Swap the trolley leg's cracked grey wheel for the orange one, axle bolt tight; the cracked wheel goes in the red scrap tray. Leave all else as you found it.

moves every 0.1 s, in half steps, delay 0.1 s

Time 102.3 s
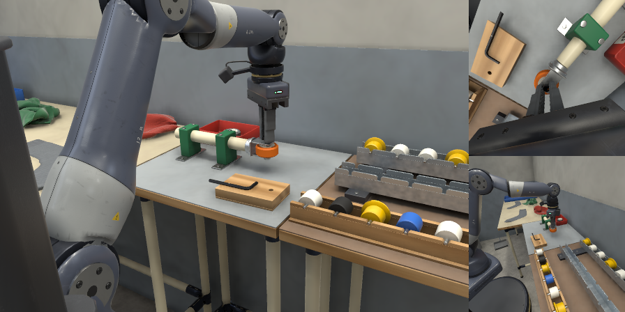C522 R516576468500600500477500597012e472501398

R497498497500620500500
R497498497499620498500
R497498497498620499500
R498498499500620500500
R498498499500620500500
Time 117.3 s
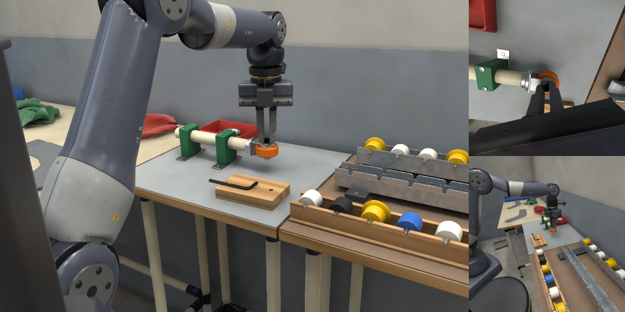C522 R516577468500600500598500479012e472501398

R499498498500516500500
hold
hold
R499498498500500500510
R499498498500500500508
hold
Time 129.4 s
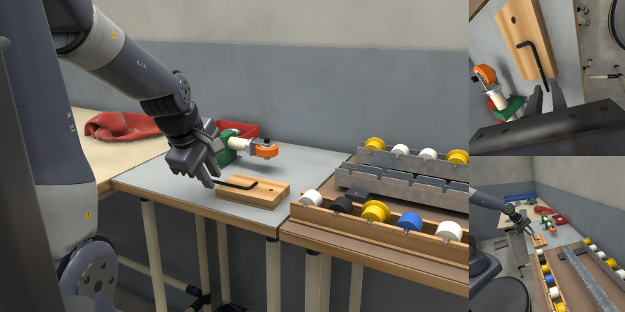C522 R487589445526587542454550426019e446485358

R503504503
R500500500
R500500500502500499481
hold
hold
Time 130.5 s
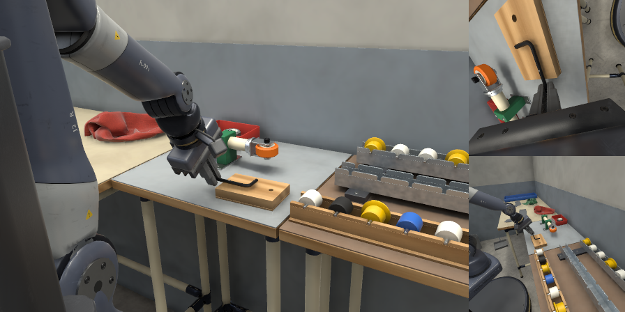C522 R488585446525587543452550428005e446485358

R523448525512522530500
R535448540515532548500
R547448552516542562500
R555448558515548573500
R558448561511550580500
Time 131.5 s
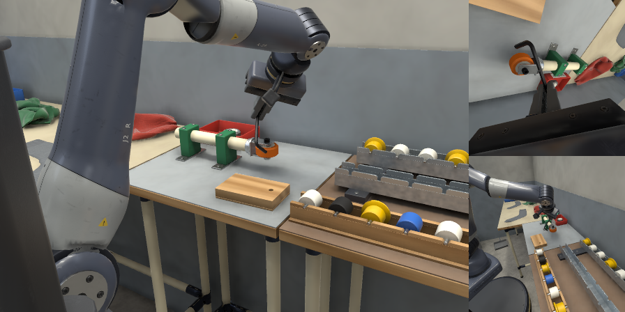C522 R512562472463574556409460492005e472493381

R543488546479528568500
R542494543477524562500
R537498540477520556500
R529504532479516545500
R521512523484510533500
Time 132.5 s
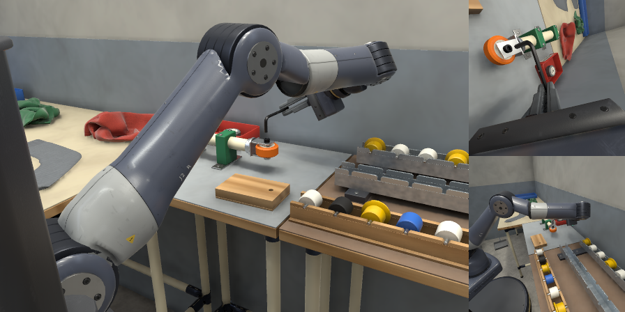C522 R526564486432551553460414530005e502522402

hold
R499500498
R505504495500506500500
R510508489501514502500
R507512488501514502500
R504512491500508500500
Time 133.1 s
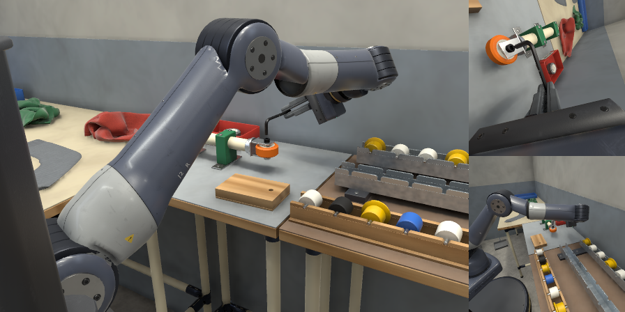C522 R528566485435550557463413533005e501521400

R501508496500504500500
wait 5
R498498499
hold
hold
R498498501
R498500501
hold
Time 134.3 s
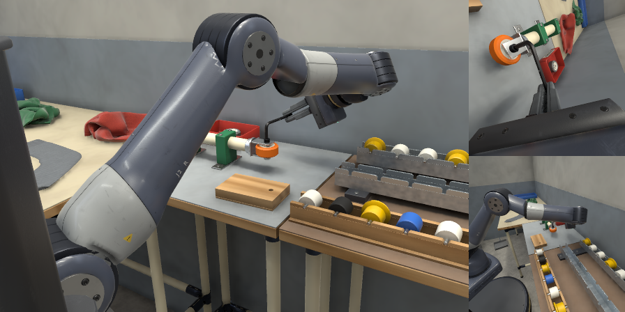C522 R528568484437550559464413534005e501519399

R499502498
hold
R498502501
R494502502500496500500
R492502502500492500500
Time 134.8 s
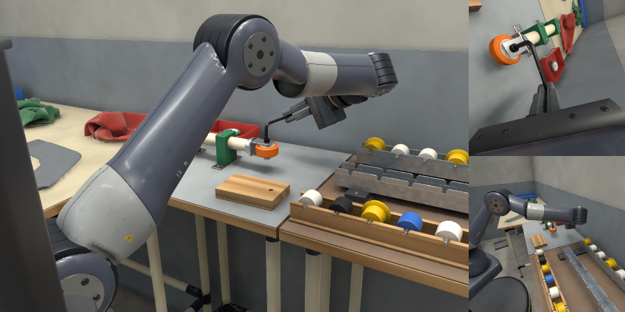C522 R528568484436549559464413534005e501519399

hold
R499502498
R503502497501504498500
R505502497501508498500
R505502497501508498500
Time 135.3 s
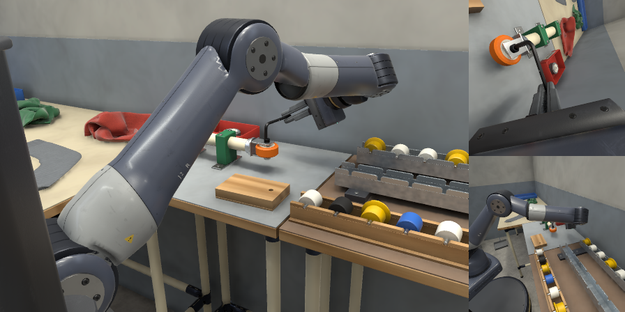C522 R528568484435549558464413534005e501520399

R505502497501508498500
R503502497501506498500
hold
R498502501501496498500
R494502502501492498500
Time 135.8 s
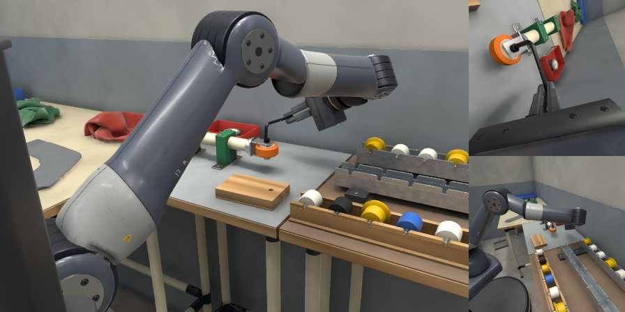C522 R529568484438549561466413535005e500518398

hold
hold
hold
R498490501
R498478501
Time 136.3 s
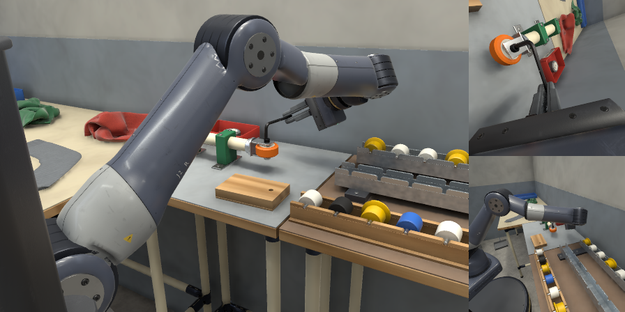C522 R528568484436549559465413534005e501519399

R498474501
R499480498
hold
hold
hold
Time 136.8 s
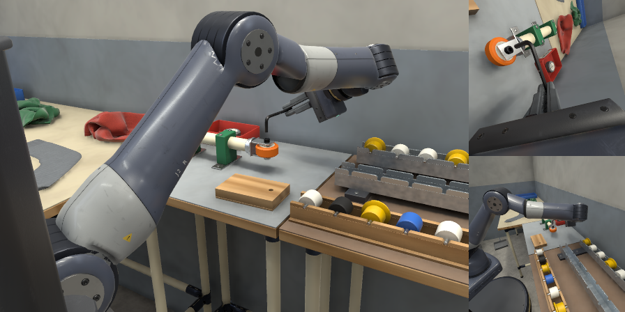C522 R528564484437549559464413534005e500518398

R500506500
R500512500
R500514500502500499500
R498512499
hold
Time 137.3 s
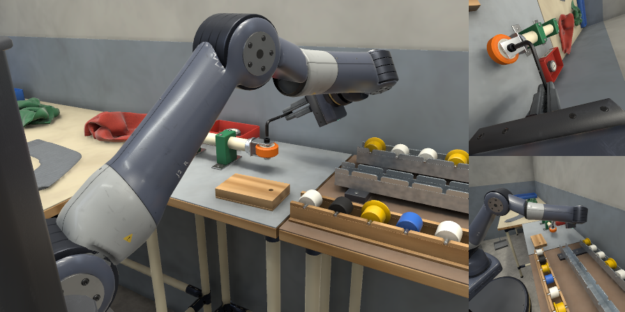C522 R528567484437549560464413533005e501519399

hold
hold
R499500498
hold
R499502498
hold
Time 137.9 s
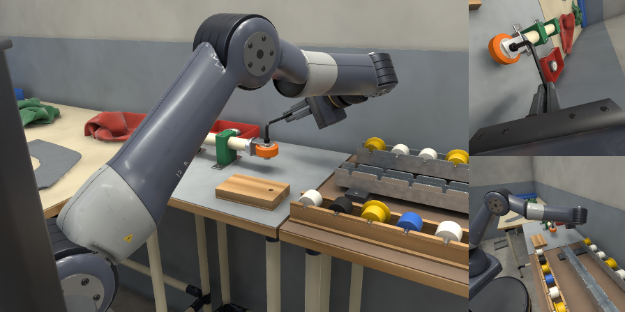C522 R528568484437549560464413533005e501519399

R498502501
hold
R492500502500494500500
R490500503500490500500
R492500502500492500500
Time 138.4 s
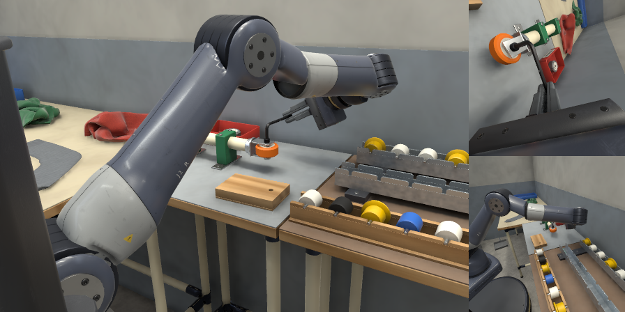C522 R528568485435549558463413532005e501521400

R498502499
R503500495500504500500
R506502492500512500500
R508500492501514498500
R507500494500514500500
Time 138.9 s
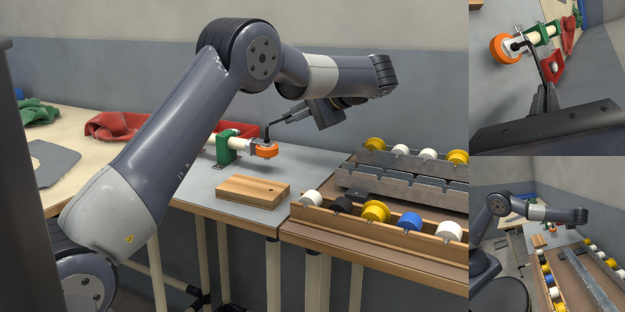C522 R528569484436549559464413533005e501520399

hold
hold
R494498502499494498500
R493500504499490498500
R494500502500492500500
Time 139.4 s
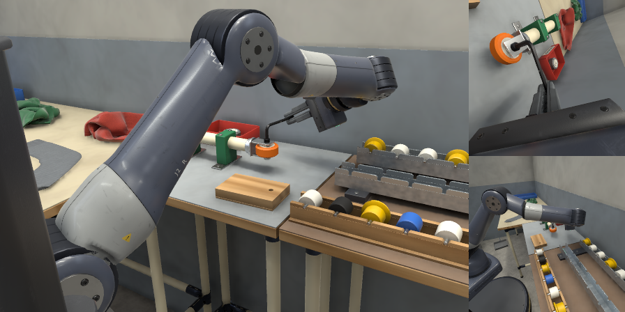C522 R529569484439549562465413534005e500518398

hold
hold
hold
R501498498500506500500
R505498495500512500500
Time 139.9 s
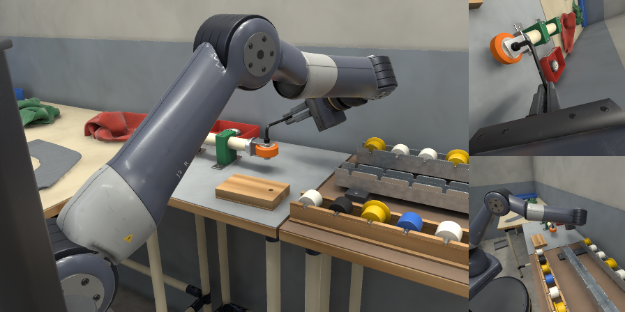C522 R528569484437549560464413533005e501519399

R508498492500516500500
R508498492500516500500
R508498490500516500500
R508500490500516500500
R508500490500514500500
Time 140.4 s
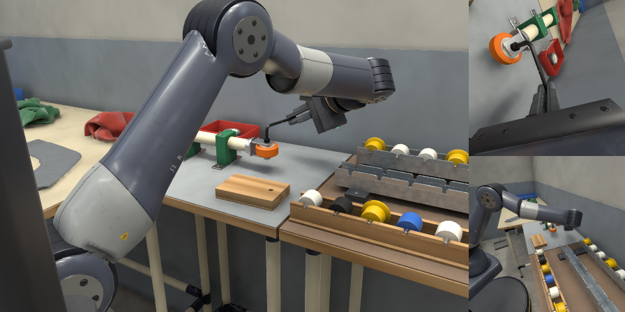C522 R531569482447548570470413538005e497513394

R506500490498514501500
R505500488498516499500
R507500488498516501500
R505500488498516501500
R505500488498514501500
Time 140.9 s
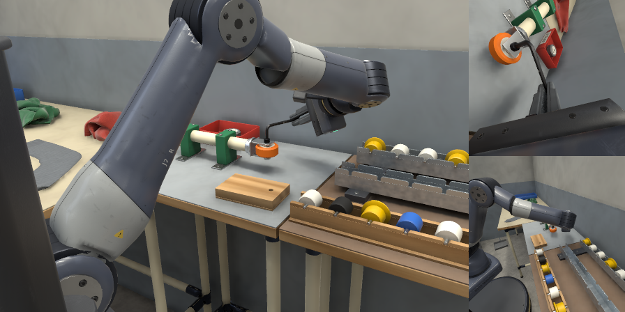C522 R532569480456548576475413541005e495509391

R505500488498512501500
R503500489498510501500
R503500489498510501500
R503500489498510501500
R501500489498508501500
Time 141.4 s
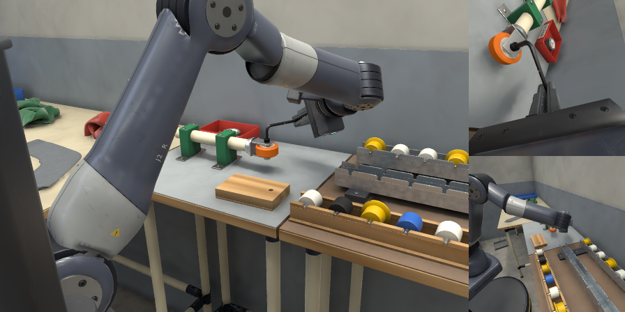C522 R534569478466549580479413544005e491505387

R501500489498508501500
R501500489499508502500
R501500489499508502500
R501500489498508501500
R501500489498508501500
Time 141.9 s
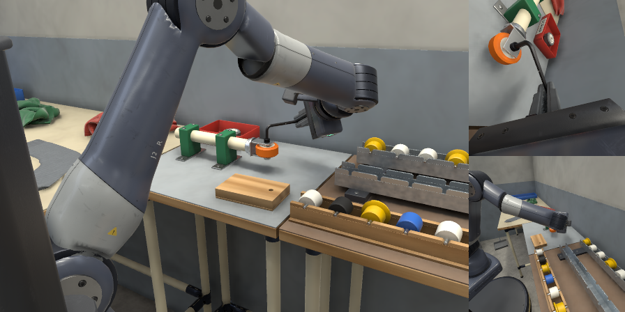C522 R535569477472549583483413546005e489502385

R501500489498508501500
R501500489499508502500
R501500487499508502500
R502500485498510501500
R502500485498510501500
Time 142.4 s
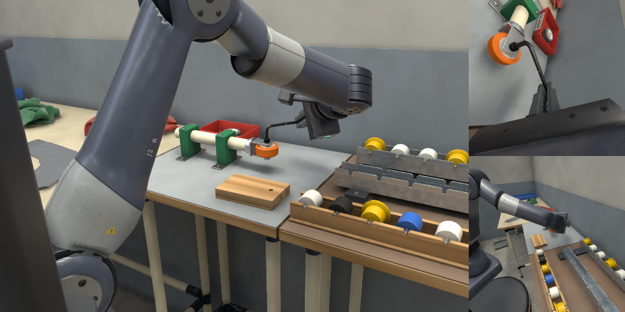C522 R535569476477548585486413546006e487501384

R499498498498498501500
R499498498499496502500
hold
R500498494
hold
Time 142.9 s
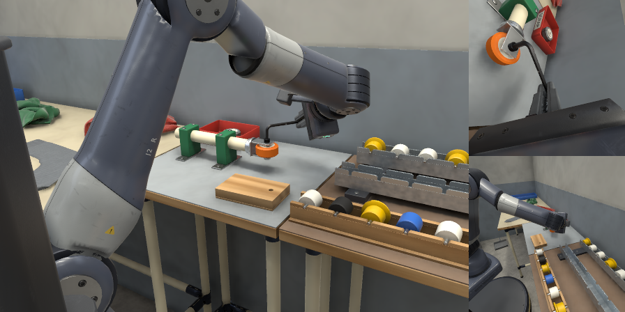C522 R535569477478548585485413546006e487501384

hold
R499500498499498502500
R499500502496492501500
R496498507491488498500
R494496508486488493500
R496494507490490494500
R497494503496494499500
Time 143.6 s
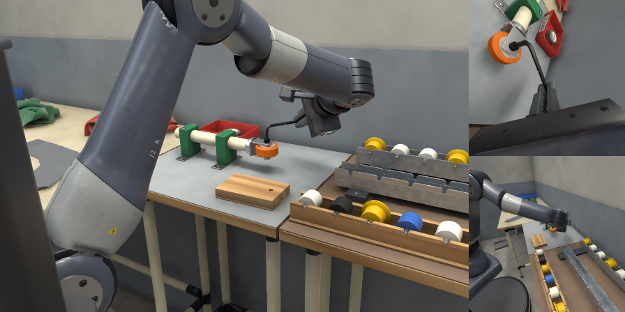C522 R534569478473554580480416550005e488502386

R497498503500496500500
R497494503502496499500
R498492501
R499492498500502500500
R499492498
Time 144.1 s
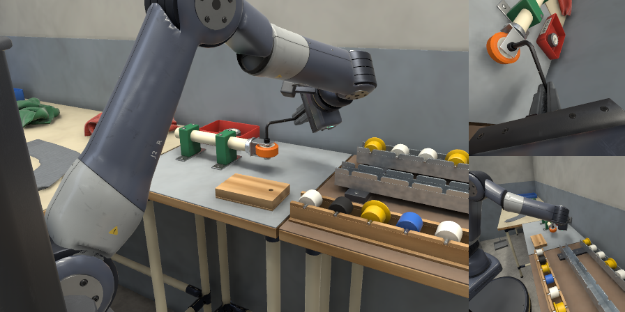C522 R534568479470555578477417550005e488503387

R498492499
hold
hold
hold
R495482495500496494500
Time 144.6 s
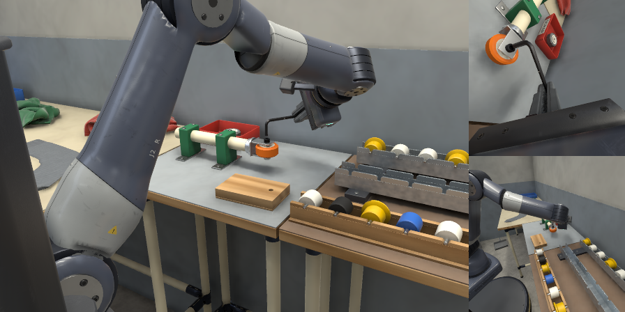C522 R534566479471555578477417551005e487502387

R487466491502492485500
R472468479505482464500
R456480468505470441500
R444488459505460424500
R436492455503452417500
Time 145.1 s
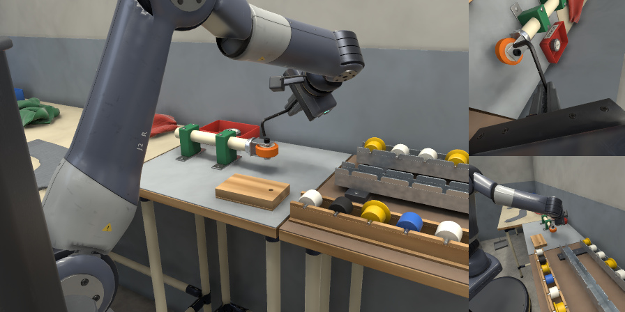C522 R528561475476560576450425544005e479496382

R431498452498446416500
R433504451494444417500
R435512451493440417500
R435518451490438422500
R433524451484436424500
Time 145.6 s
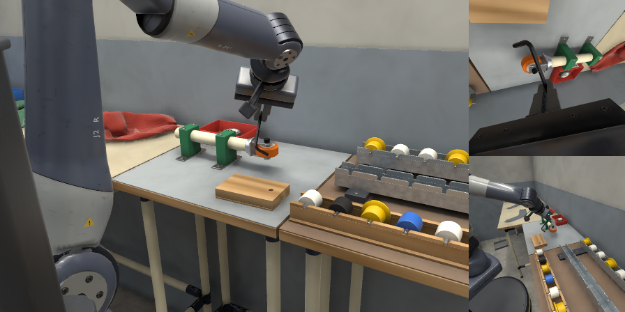C522 R509562461496574567400496498005e455486365

R435530451482436424500
R435536451479434429500
R438540452474434434500
R448548460475444446500
R461554469481456460500
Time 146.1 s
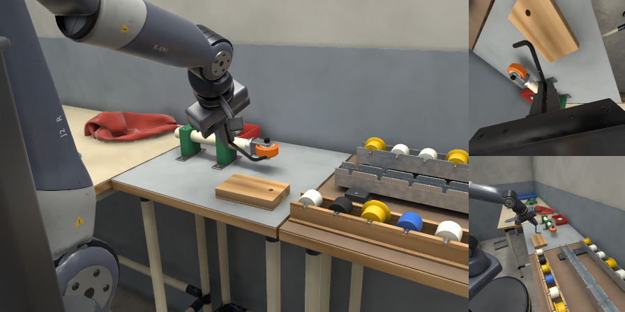C522 R491572448513584553436548440005e443485353

R476548481488474476500
R490538492
R498522499499498498500
hold
hold
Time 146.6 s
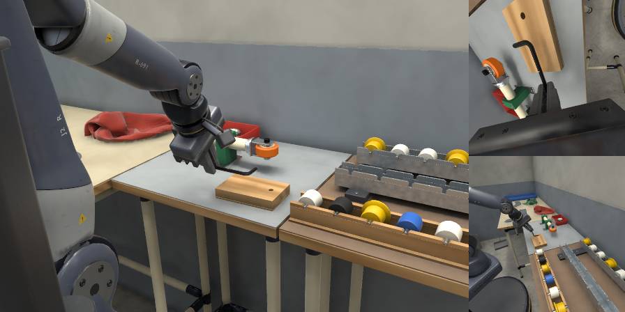C522 R487582445517585550455552427005e444485354

R502498499
R502502499
R502516501498500499500
R501532504
R501536504498500499500
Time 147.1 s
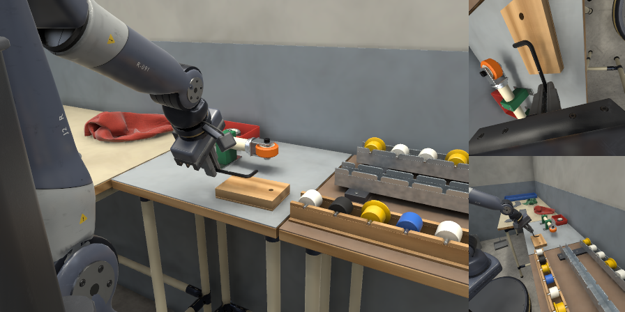C522 R487585446518585549455551427005e446485356

R500530500
R500516500
R500504500500500500517
hold
hold
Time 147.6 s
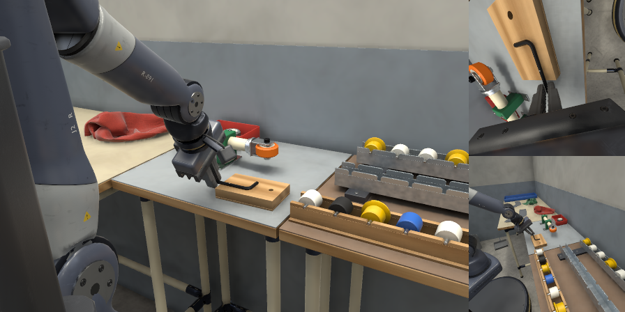C522 R487589446518586548455551427012e447485359

hold
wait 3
R502500499
hold
R502502501
hold
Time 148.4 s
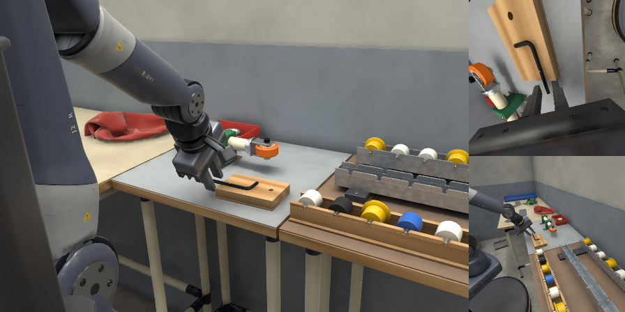C522 R488589446518586548455551427022e447485360

hold
hold
R498482492
R494462485500500500504
R493448481
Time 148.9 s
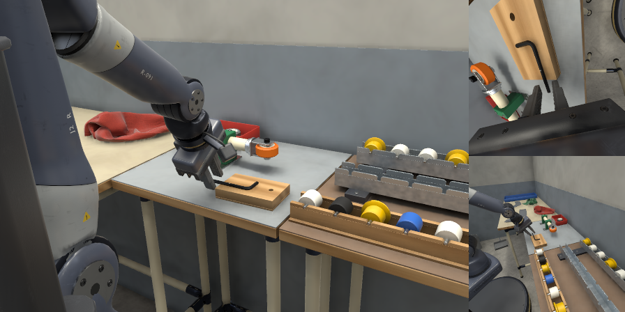C522 R487586444518586548455551427026e445485356

R493440481500500500519
R491428482
R492416484500500500525
R492416486
R493426487500500500513
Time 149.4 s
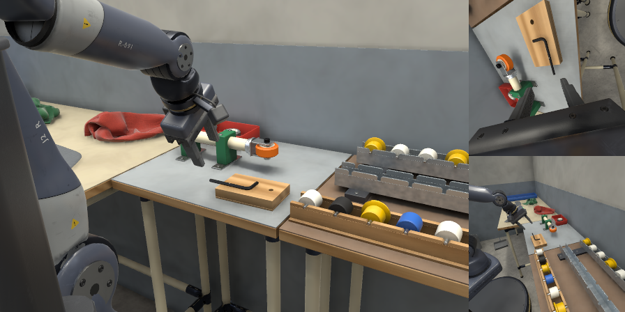C522 R485566439518585549455551427060e437487341

R496446491
R497462495
R499482498
R500494500
hold
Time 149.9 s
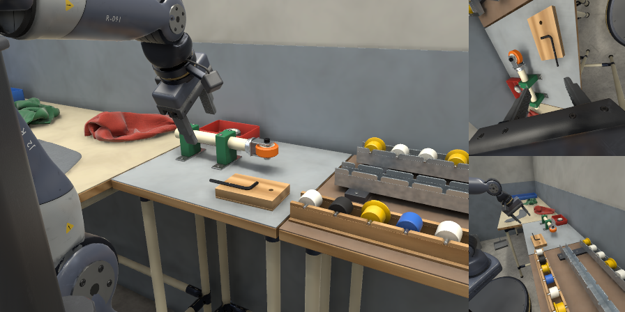C522 R484557438518585549455551427066e435487336

hold
hold
hold
hold
hold
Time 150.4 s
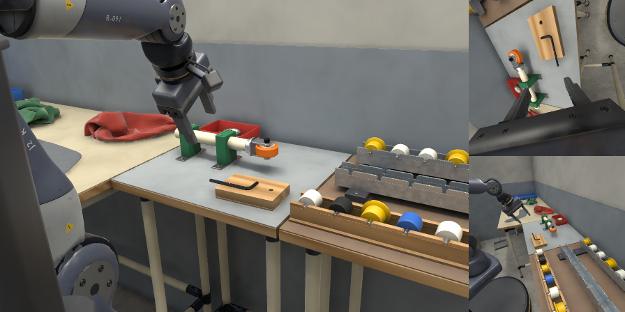C522 R484557438518585549455551427066e435487336

hold
hold
hold
hold
hold
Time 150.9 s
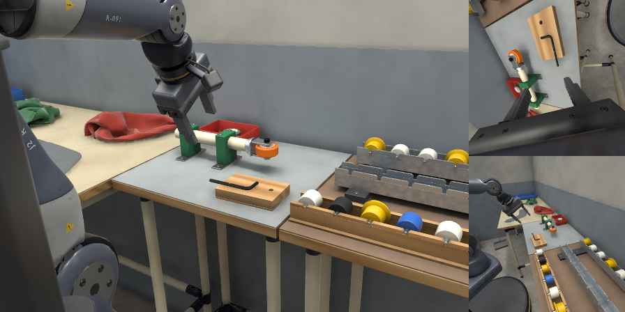C522 R484557438518585549455551427066e435487336

done
